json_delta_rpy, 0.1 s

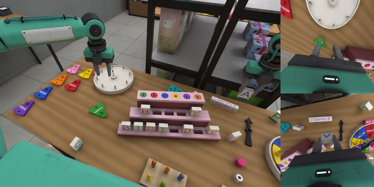R 631 -277 984, 0 -1 -100, -12 -99 1, 37. L 550 337 986, 0 2 -100, 25 -97 -2, 42. Base. Camera 131 24 1389, 64 21 -74, 31 -95 0

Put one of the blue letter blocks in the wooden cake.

{"right": {"position": {"x": -10.1, "y": 21.4, "z": 6.6}, "rotation": {"roll": 0.1, "pitch": 0.0, "yaw": 1.5}, "grip": 0.25}}
